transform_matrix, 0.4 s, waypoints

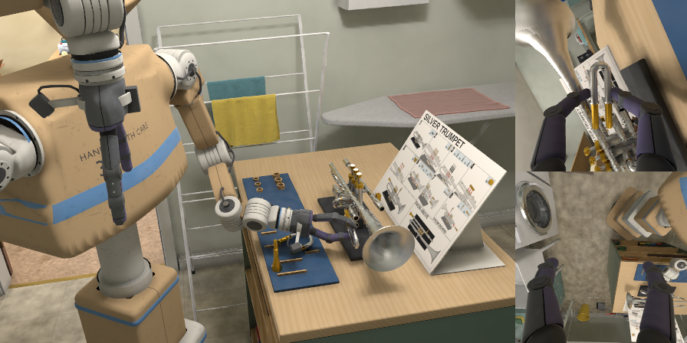R 297 -260 480, 0 0 -100, -57 82 0, 126, tips 0 -74 146, 0 74 147. L 456 321 83, 95 26 -15, -24 34 -91, 28, tips 0 23 146, 0 -22 146. Base. Camera 728 -716 784, -40 80 -44, 91 42 -6
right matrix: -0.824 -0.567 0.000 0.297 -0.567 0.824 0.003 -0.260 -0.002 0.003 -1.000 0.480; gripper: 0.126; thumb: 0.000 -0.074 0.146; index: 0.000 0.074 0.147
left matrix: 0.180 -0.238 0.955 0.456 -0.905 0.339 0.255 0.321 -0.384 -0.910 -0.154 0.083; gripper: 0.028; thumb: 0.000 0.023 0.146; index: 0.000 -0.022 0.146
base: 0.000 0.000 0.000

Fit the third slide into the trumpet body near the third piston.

right matrix: -0.824 -0.567 0.000 0.297 -0.567 0.824 0.004 -0.260 -0.002 0.003 -1.000 0.480
left matrix: 0.237 -0.044 0.971 0.484 -0.971 0.017 0.238 0.325 -0.027 -0.999 -0.038 0.076; gripper: 0.013; thumb: 0.000 0.012 0.143; index: 0.000 -0.008 0.142
